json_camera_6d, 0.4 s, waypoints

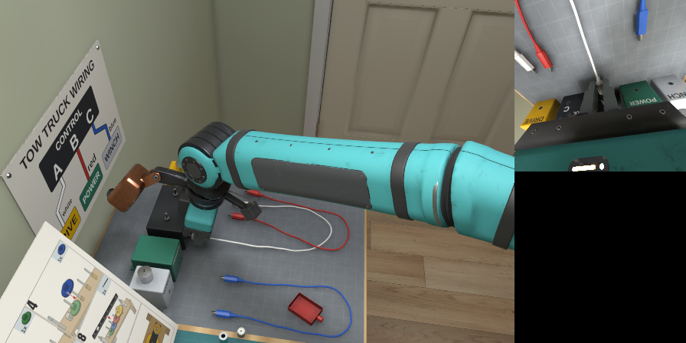R -108 121 917, -17 66 73, -15 72 -68, 11. Camera 780, 0 -69 -73
{"arm": {"position": [-0.108, 0.121, 0.917], "rotation": [0.974, 0.228, 0.020, -0.154, 0.718, -0.679], "gripper": 0.011}}

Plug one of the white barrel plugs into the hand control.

{"arm": {"position": [-0.119, 0.120, 0.918], "rotation": [0.973, 0.229, 0.021, -0.154, 0.718, -0.678], "gripper": 0.000}}
